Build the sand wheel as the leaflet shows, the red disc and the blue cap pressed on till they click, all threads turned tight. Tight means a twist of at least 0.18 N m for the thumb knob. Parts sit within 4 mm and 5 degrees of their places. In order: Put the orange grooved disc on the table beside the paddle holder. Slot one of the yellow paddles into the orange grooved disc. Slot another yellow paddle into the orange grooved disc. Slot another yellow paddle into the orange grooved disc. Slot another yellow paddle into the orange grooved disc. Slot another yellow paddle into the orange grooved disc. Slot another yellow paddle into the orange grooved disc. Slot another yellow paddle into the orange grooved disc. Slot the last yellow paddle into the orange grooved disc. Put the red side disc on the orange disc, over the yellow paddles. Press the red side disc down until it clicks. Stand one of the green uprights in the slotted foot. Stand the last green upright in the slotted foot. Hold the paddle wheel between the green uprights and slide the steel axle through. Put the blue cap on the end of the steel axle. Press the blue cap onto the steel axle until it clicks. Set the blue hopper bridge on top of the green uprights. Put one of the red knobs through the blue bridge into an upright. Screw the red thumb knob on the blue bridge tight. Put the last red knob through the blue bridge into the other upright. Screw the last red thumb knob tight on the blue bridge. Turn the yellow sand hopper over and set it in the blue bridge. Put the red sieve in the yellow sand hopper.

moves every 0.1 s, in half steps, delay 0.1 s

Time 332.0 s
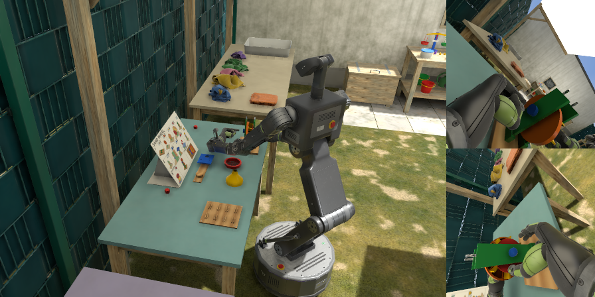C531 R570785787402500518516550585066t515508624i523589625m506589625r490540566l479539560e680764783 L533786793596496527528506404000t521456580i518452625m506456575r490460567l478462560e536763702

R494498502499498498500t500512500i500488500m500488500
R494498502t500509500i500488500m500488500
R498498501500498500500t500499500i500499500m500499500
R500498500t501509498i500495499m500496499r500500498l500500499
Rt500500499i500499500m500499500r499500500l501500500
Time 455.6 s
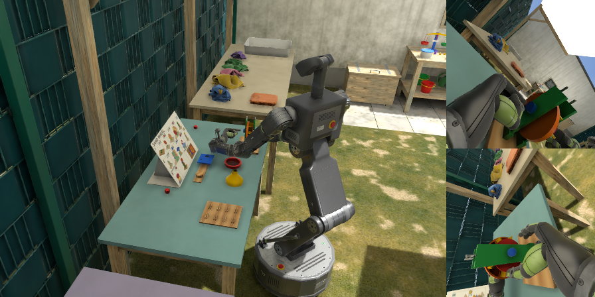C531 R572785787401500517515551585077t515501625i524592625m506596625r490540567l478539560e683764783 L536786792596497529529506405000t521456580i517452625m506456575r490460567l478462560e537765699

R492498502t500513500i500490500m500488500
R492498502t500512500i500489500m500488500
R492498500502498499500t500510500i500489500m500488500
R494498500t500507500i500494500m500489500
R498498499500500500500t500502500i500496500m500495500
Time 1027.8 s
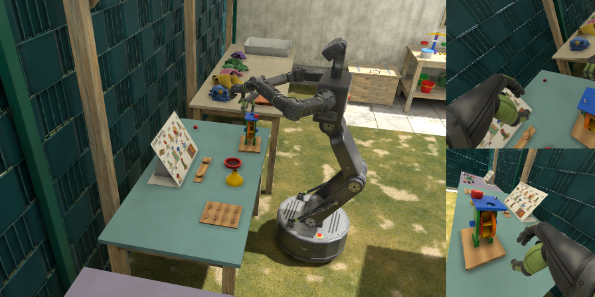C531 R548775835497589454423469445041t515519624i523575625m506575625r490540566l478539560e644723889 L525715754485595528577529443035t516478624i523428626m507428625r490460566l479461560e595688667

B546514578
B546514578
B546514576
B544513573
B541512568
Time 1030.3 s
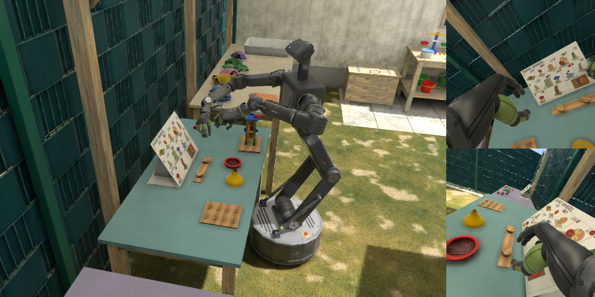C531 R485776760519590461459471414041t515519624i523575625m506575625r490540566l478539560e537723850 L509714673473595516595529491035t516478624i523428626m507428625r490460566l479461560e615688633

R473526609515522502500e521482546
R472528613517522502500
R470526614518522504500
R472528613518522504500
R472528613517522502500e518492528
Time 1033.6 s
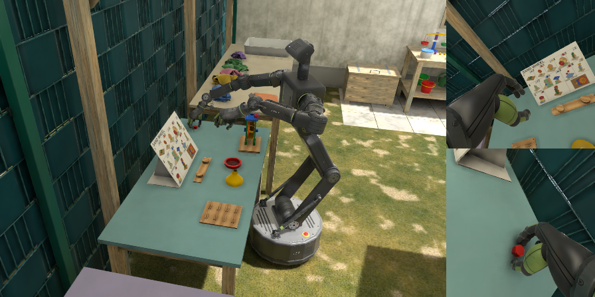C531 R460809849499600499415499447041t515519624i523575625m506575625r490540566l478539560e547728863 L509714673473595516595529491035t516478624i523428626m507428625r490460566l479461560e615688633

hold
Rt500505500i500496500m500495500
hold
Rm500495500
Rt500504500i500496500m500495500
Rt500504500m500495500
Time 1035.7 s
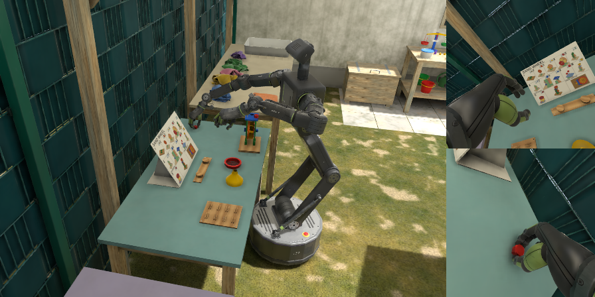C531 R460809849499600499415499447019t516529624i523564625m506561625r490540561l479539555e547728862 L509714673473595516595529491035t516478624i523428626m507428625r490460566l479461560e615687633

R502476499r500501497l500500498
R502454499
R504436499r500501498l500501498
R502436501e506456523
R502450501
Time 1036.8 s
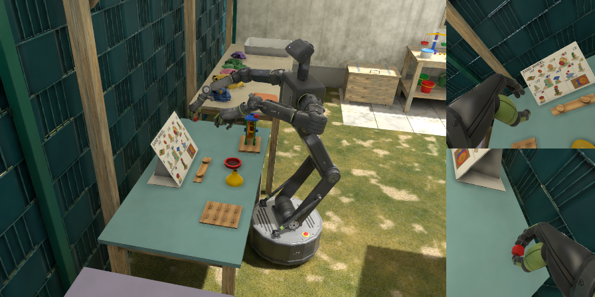C531 R460794849499600499415499447019t516528624i523564625m506561625r490542556l478542551e549718869 L509714673473595516595529491035t516478624i523428626m507428625r490460566l479461560e615688633

Lt539475493i503467496m500481504r500500517l500501504
Lt550455478i503447486m499446497r496473548l496493528
Lt536441462i502443473m498432482r493421546l487461544
Lt503439455i500465479m498444475r493402516l479424524
Lt486458468i500485488m498475484r496423484l484425497
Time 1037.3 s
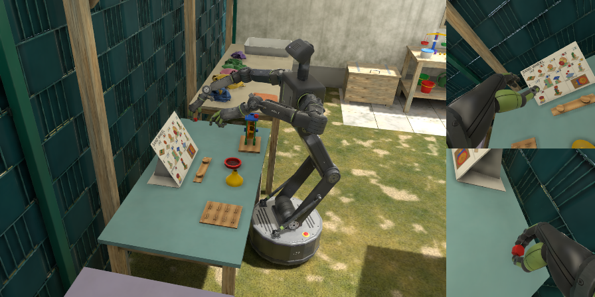C531 R460794849499600499415499447019t516528624i523564625m506561625r490543556l478542551e549718870 L509714673473595516595529491045t569437605i526376614m506377624r486434615l476454589e615688633

Lt489482485i500495495m499491491r500475487l495458486
Lt495498500i497506506m499504503r500496497l499489492
Lt499514509i491537523m499544519r501520512l500507506
Lt491528514i491570527m500590504r504570509l506538514
Lt479540509i496582514m502594466r507593475l515571495
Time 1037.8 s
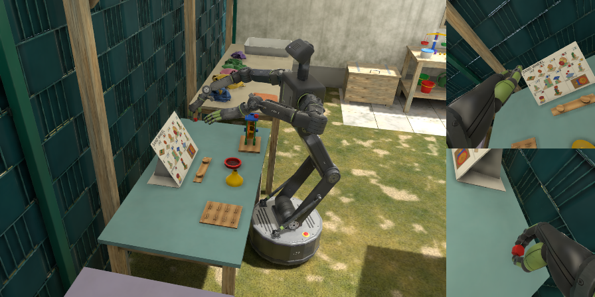C531 R460795849499600499415499447019t516528624i523564625m506561625r490543556l478542551e549718869 L509714673473595516595529491019t557401578i522371610m504362615r483367608l459384591e615688633

Rt500512496 Lt467545496i499555502m503559453r506571451l516568466
Lt474532493i500523497r503528454l506539460
Lt485518494i500505499l504509472
Lt494504497i500504499m500500494r500500493l504500490
R503494497500498500500 Lt497502499
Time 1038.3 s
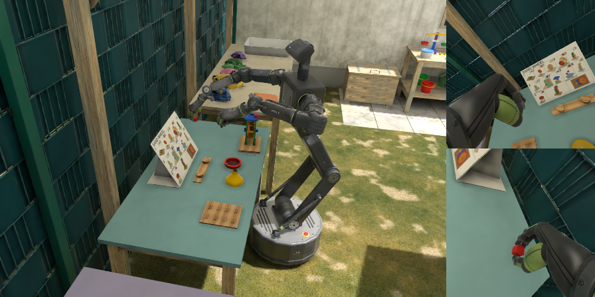C531 R460794849499600499415499447019t515528624i523563625m506561625r490543556l478542551e549718869 L509714673473595516595529491000t524454581i517448626m506457579r490460568l476461564e615688633

R508486483500490500500 Li500503499
R513476465500482500500
R523462440498468501500 Lt500501500
R532448417498456501500
R536440403496448501500e493478496
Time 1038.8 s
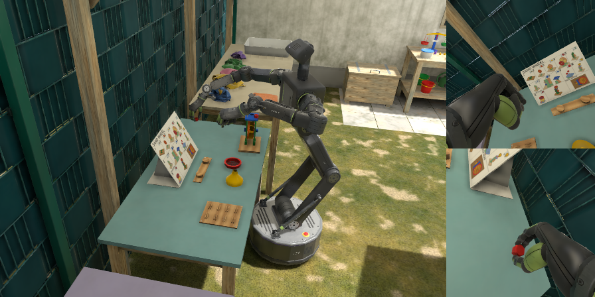C531 R462790841499600499424499435019t515528624i523563625m506561625r490543556l478542551e549716871 L509714673473595516595529491000t521456580i517452625m506456575r490460566l478462560e615688633

R537438399496444501500e486478487
R538438395496444499500e477482477
R538438395498444499500
R537436397496444499500
R539438398496444499500
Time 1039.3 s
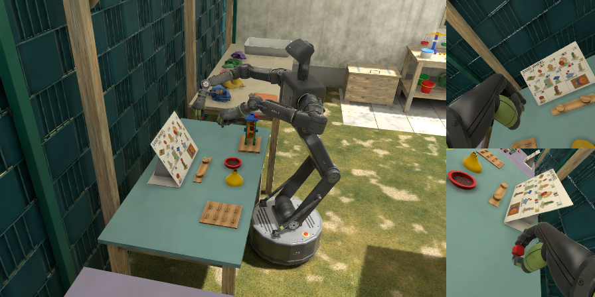C531 R472774814500600496466496406019t515528624i523563625m506561625r490543556l478542551e545710867 L509714673473595516595529491000t521456580i517452625m506456575r490460566l478462560e615688633

R539438398496444499500e460482444
R537438397496446501500e461476438
R537438397496446501500
R539438398498444499500
R536438403498446499500
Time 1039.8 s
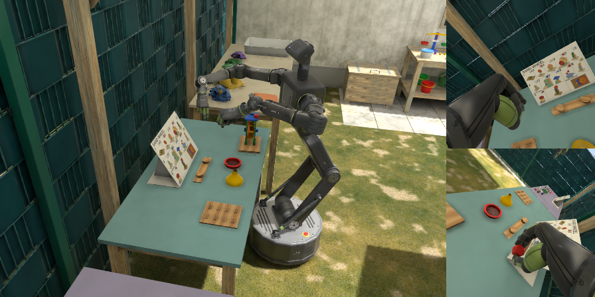C531 R482758785502600494518493402019t515528624i523563625m506561625r490543556l478542551e536706853 L509715673473595516595529491000t521456580i517452625m506456575r490460566l478462560e615688633

R534446410498452501500
R527458433498464501500e480482427
R520472457498476499500e487486445
R510486483498488501500
R503496497
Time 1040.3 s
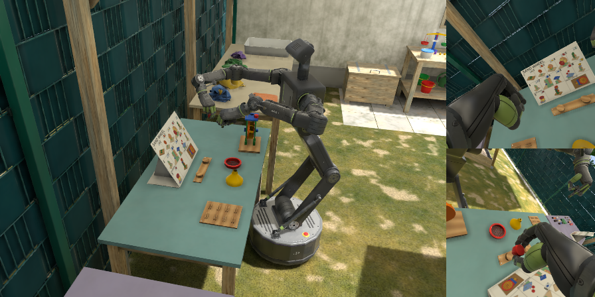C531 R490745764505600494555492417019t515528624i523563625m506561625r490543556l478542551e529701833 L509714673473595516595529491000t521456580i517452625m506456575r490460566l478462560e615687633

hold
hold
hold
hold
R503498503
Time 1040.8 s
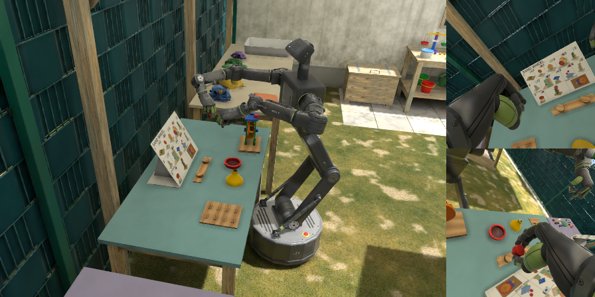C531 R490745763505600493556492417019t515528624i523563625m506561625r490543556l478542551e529701832 L509714673473595516595529491000t521456580i517452625m506456575r490460566l478462560e615687633

R503498505
hold
hold
hold
B497501496
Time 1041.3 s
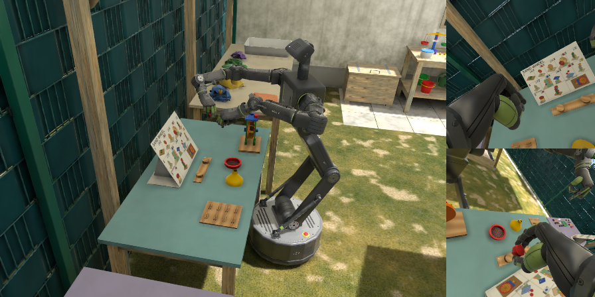C531 R490745764504600493556492417019t515528624i523563625m506561625r490543556l478542551e529701832 L509714673473595516595529491000t521456580i517452625m506456575r490460566l478462560e615687633

B487503485
B474505469
Rt500512498i499494498 B461508454
R514492507 L516490506 B451511442
B444513434
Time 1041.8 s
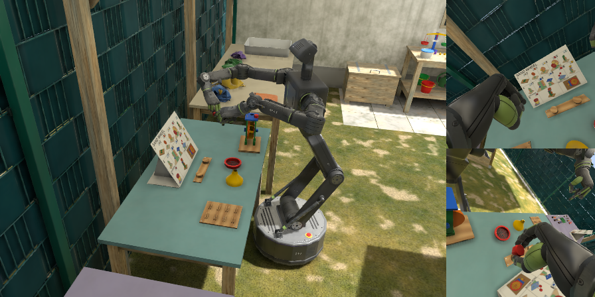C531 R500745775504600493548492413019t515528624i523563625m506561625r490543556l478542551e546701841 L510715683474595518594529483000t521456580i517452625m506456575r490460566l478462560e615688634

B442514431
B444514433
B449513439
B457511448
B467508461
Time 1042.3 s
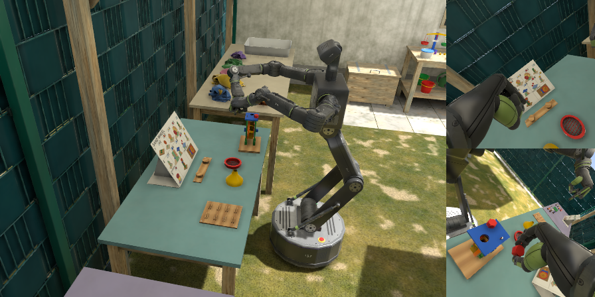C531 R539744803502600492525492404019t515528625i523563625m506561625r490543556l478542551e597701854 L527714711479595524587529460000t521456580i517452625m506456575r490460566l478462560e612687638

B480504476
hold
R495502505499500498500
R493502506t502513496
hold
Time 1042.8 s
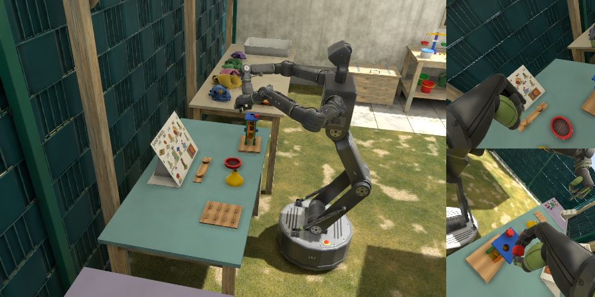C531 R552745809501600492518492402019t515528625i523563625m506561625r490543556l478542551e614701855 L532714718481595526584529454000t521456580i517452625m506456575r490460566l478462560e612687639

hold
hold
hold
hold
hold
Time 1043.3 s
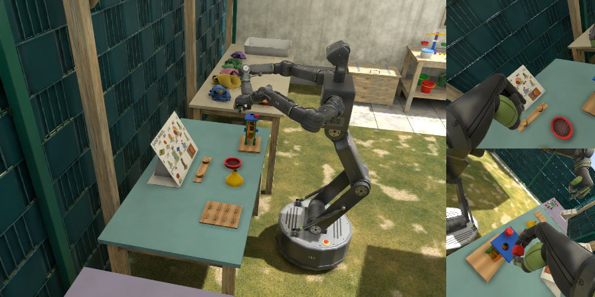C531 R551744809502600492518492402019t515528624i523563625m506561625r490543556l478542551e614701856 L532714718481595526584529454000t521456580i517452625m506456575r490460566l478462560e612687639

hold
R500500484502490501500 L509512510
R498502463505478503500 L518530520501500498500
R495506441507466504500 L527558530501500496500
R491512434510460506500 L532580541500498494500
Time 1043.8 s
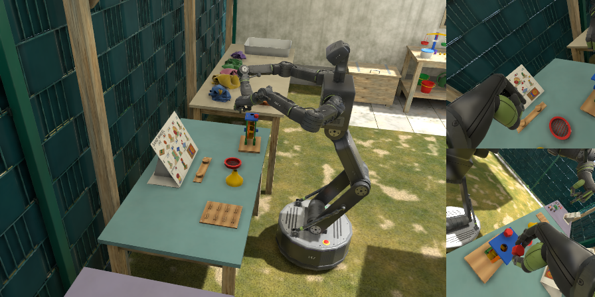C531 R550745805502600494525494404019t515528624i523563625m506561625r490543556l478542551e611701851 L533718721482595526584529454000t521456580i517452625m506456575r490460566l478462560e612688639

R492516448507470504500 L534594551502498491500
R497516474504484501500 L538600556502500491500
R503508495 L540600558502500493500e465516524
L542600557502498493500
L542600555502498491500
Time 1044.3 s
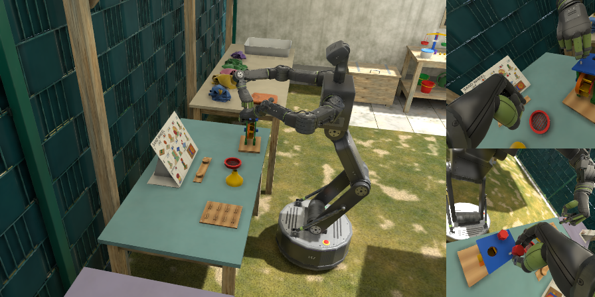C531 R548749794500600500546500411019t515528624i523563625m506561625r490543556l478542551e604702836 L542744733489596527586523455000t521456580i517452625m506456575r490460566l478462560e605692643

L539602554502498491500
L537600554502500493500
L537600554502500493500e459558546
L537600554502498493500e462566552
L537598554502498493500e470572550
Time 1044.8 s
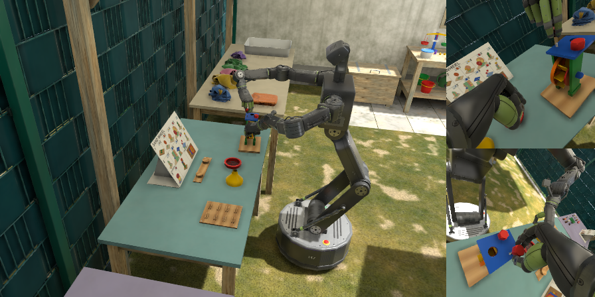C531 R548749794500600500546500411019t515528624i523563625m506561625r490543556l478542551e604702836 L552772749496596529588517456000t521456580i517452625m506456575r490460566l478462560e594705653

L537594552502498493500e477572552
L533586547500498494500e482566550
Rt501512497i499494498 L526566534501500496500e491552538
L518542522501500498500
L509518512
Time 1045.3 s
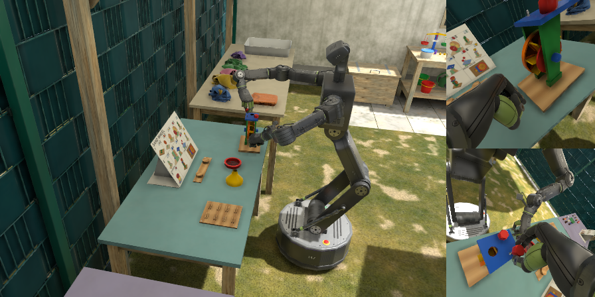C531 R548749794500600499546499411019t515528624i523563625m506561625r490543556l478542551e604702836 L561797762502595530589511457000t521456580i517452625m506456575r490460566l478462560e588723666

hold
hold
L502498499
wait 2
R504508501499500502500 L504500507
R504516499 L504504515
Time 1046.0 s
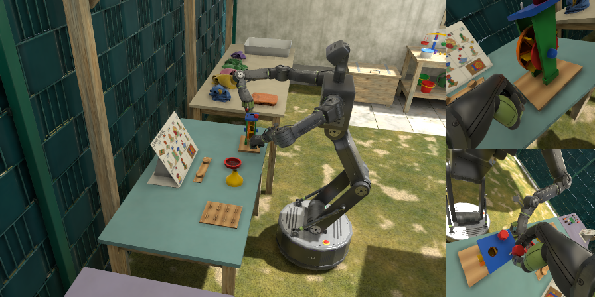C531 R548749794500600499546499411019t515528624i523563625m506561625r490543556l478542551e604702836 L562800763503595531590511457000t521456580i517452625m506456575r490460566l478462560e588726667

R504518501499500502500 L505508526
R504516501 L504512532
R504510501498500501500 L505514536
R504502501498500501500 L506516531
L505516519500502500500
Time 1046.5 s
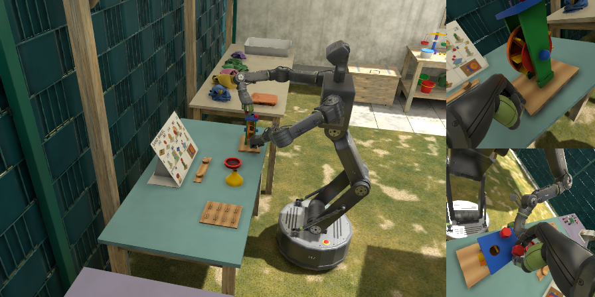C531 R548754794498600498546499411019t515528624i523563625m506561625r490543556l478542551e605705838 L563803770503595531589511457000t521456580i517452625m506456575r490460566l478462560e587730674

L505516509e496506516
L504516501500500500500
L503514497
L507516494i500501500
L510520491
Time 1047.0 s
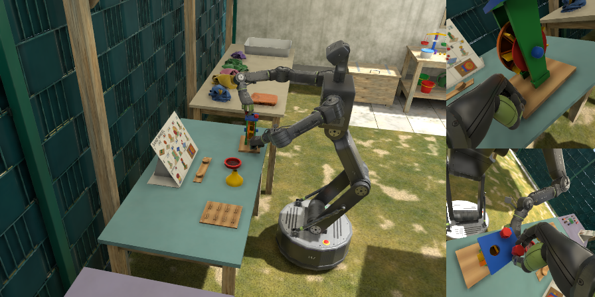C531 R548754794498600498546499411019t515528624i523563625m506561625r490543556l478542551e605705838 L563806773503595531589512456000t521456580i517453624m506456575r490460566l478462560e586732677

L510522489i500499500
hold
L508522492i500498501
L508522492i499498501
hold
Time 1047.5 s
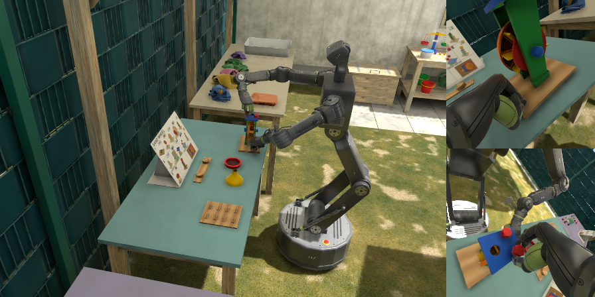C531 R548754794498600498546499411019t515528624i523563625m506561625r490543556l478542551e605705838 L563807772502595532589513456000t521456580i518454624m506456575r490460566l478462560e587733676

hold
hold
hold
hold
hold
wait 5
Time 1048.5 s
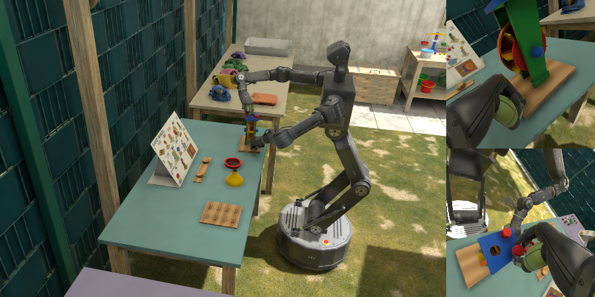C531 R548754794498600498546499411019t515528624i523563625m506561625r490543556l478542551e605705838 L563806772502595532589513456000t521456580i517452624m506456575r490460566l478462560e587733676

R502500499 Li499498501
R499502498501500502500
R499502498
R501502498
R502504499 Li499497501
R502506499
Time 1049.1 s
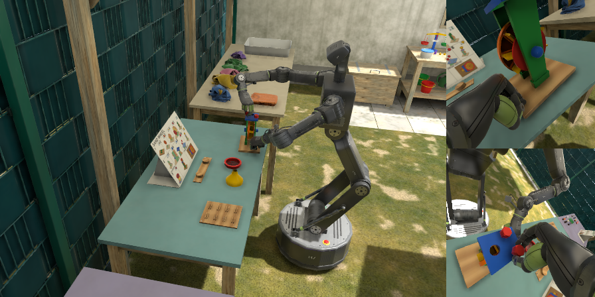C531 R548754794497600498546499411019t515528624i523563625m506561625r490543556l478542551e605705838 L563806772502595532589513456000t521456580i517453624m506456575r490460566l478462560e587733676

R502506499
R500504500
hold
Rt500512497m500493497
hold
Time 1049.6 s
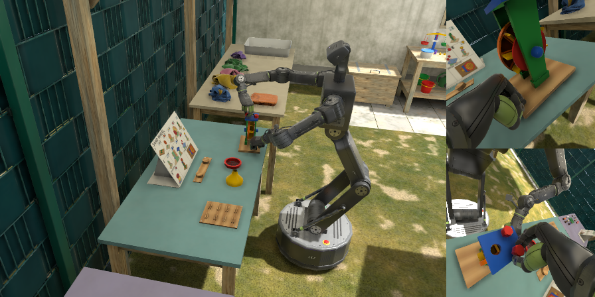C531 R548756794497600498546499411019t515528624i523563625m506561625r490543556l478542551e605706837 L563806772502595532589513456000t521456580i517452625m506456575r490460566l478462560e587733676

hold
hold
R502500499500508500500t501515496i499493498m499492496e505494511
R502500499501520498500t501516496i499492498m499491496
R502500501501536498500
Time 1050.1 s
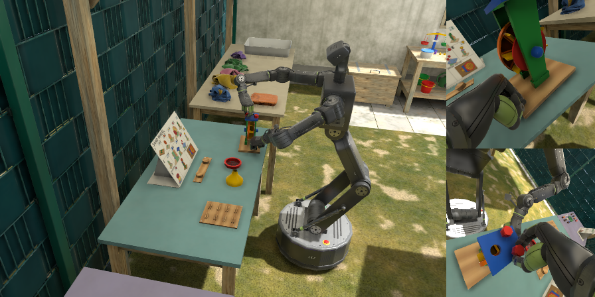C531 R548756794497600498542500409018t515528624i523563624m506560625r490543556l478542551e605705838 L563806772502595532589513456000t521456580i517452624m506456575r490460566l478462560e587733676

R500500500501550498500
R501500502499558498500
R502500499499564498500e533488560
R502498499500566500500
R500498500500568500500
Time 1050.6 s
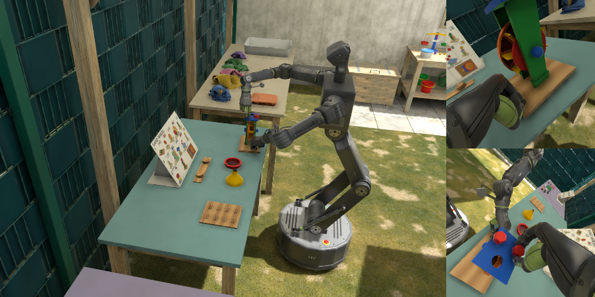C531 R548756794500600500492500400018t514528624i523562625m506560625r490543556l478542551e611704852 L563806772502595532589513456000t521456580i517452625m506456575r490460566l478462560e587733676

R500498500498568501500e529470540
R502498499498568501500
R501498498500568500500t503517496
R499498498500566500500e507428494
R499498498498564501500
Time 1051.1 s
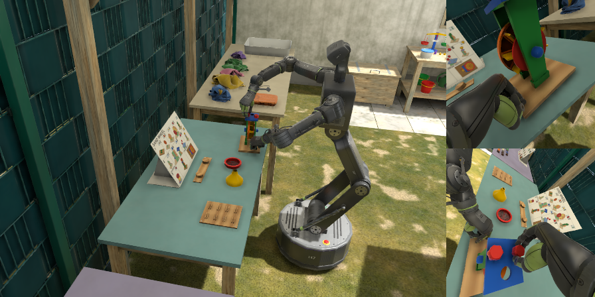C531 R548757794499600500435499424018t514528624i523562625m506560625r490543556l478542551e619694861 L563806772502595532589513456000t521456580i517452625m506456575r490460566l478462560e587733676

R501498498498560499500
R501498498499560498500e493478483
R500498500500562500500
R500498500500564500500
R500498500500570500500
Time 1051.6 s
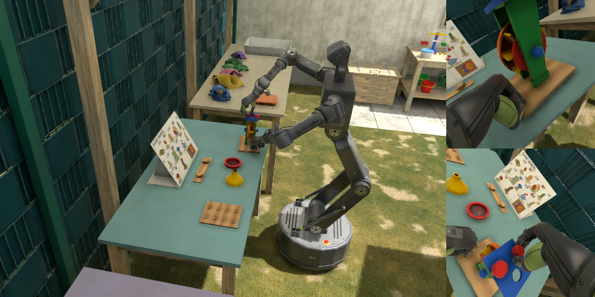C531 R549757794500600499404500471018t514528625i523562625m506560625r490543556l478542551e618682857 L563806772502595532589513456000t521456580i517452625m506456575r490460566l478462560e587733676

R499498498500576500500
R499498498500586500500
R499498498500592500500t504517495e463498431
R499498498500594500500
R499498498500592500500e467506424
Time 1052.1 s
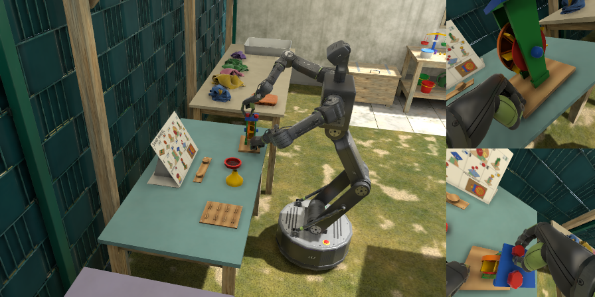C531 R548757794500600499411500546018t514528625i523562625m506560625r490543556l478542551e611681845 L563806772502595532589513456000t521456580i517452625m506456575r490460566l478462560e587733676

R502498499500588500500
R502498499499582498500
R502498499499576498500e480520441
R502498499500566500500t502510497i499495498m500495498
R500498500500546500500t500502500i500499500m500499500
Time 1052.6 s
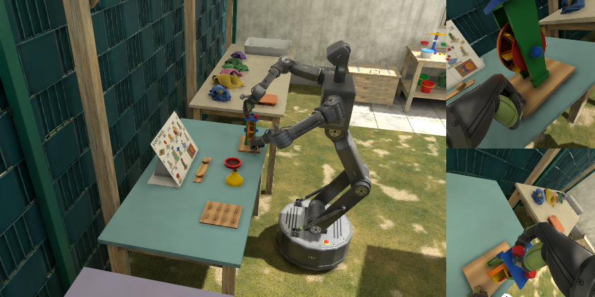C531 R548757794499600500469500595018t515528625i523563625m506560625r490543556l478542551e604685827 L563806772502595532589513456000t521456580i517452625m506456575r490460566l478462560e587733676

R500498500499528498500t500498500i500502500m500502500
Rt500497500i500504500m500504500
R502500499500498500500t501493499i500508500m500510499r500499501l500499501
R502500499500482500500i500508500m500511499r500499502
R502498499500462500500t500497500i500505501m500510500r500498506l501498505
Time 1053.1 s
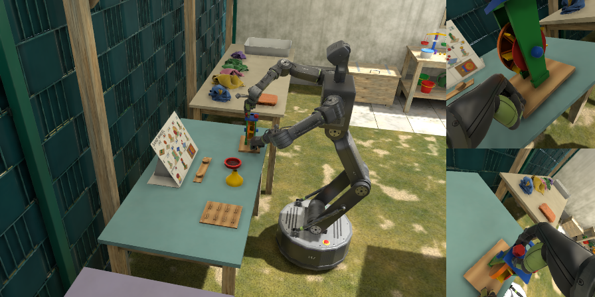C531 R548757794500600500483500599031t515523624i523569625m506568625r490543556l478541551e602688822 L563806772502595532589513456000t521456580i517452625m506456575r490460566l478462560e587733676

R502498501500438500500i500502500m500503500r500499504l501499504e514476544
R502498501500418500500m500499500r500499507l501498504
R502498501498404501500t500501500m500498500r500499505l501500504e528474573
R502498501498400501500
R502498501500398500500r500500502l500500502
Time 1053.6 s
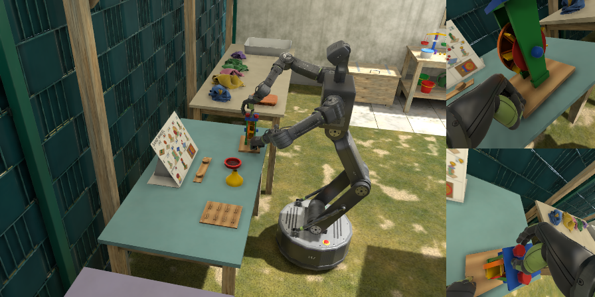C531 R549757794500600500423500564036t515521624i523572625m506573625r490540565l479539558e607682836 L563806772502595532589513456000t521456580i517452625m506456575r490460566l478462560e587733676

R501498502500398500500r500500501l500500501e540498578 Li500498500
R501498502498402501500l500500501
R500498500498410501500
R500500500498420501500e526512543 Li499499500
R500498500498428501500 Li499498501
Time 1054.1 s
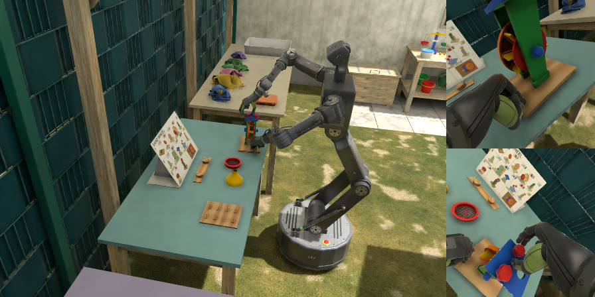C531 R549756794500600500402500479036t515521624i523572625m506573625r490540566l479539560e617682855 L563806772502595532589513456000t521456580i518452624m506456575r490460566l478462560e587733676

R498498501500436500500 Li499499501
R498498501501438502500
R500500500501436502500e502572522 Li500501500
R500500500500434500500e495594514 Li500499500
R501500504500430500500e489592499
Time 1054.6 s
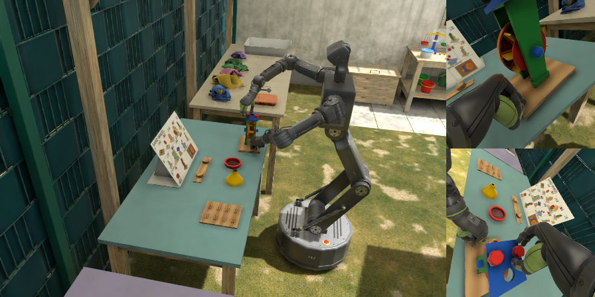C531 R549756794500600500432499427036t515521624i523572625m506573625r490540566l479539560e619691862 L563806772502595532589513456000t521456580i517452624m506456575r490460566l478462560e587733676

R501500502500422500500 Li499498501
R501500498500416500500
R499498496501414502500
R499498498501414502500
R502500499501420502500
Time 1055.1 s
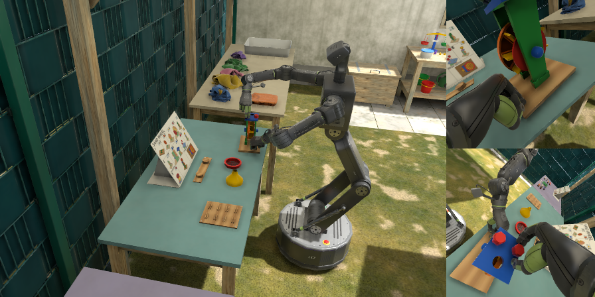C531 R548756794500600499500499400036t515521624i523572625m506573625r490540566l479539560e613708854 L563806772502595532589513456000t521456580i517452624m506456575r490460566l478462560e587733676

R502500499500432500500e462492419 Li499499500
R500498500502452499500
R500496500502470501500 Li499500500
R502500501502486501500
hold
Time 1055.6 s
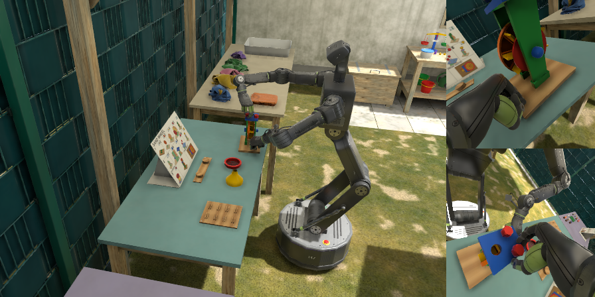C531 R548756794499600499546499411036t515521624i523572625m506573625r490540566l479539560e604707836 L563806772502595532589513456000t521456580i517453624m506456575r490460566l478462560e587733676

Li499498501
hold
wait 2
R499500498 Li499497501
hold
hold
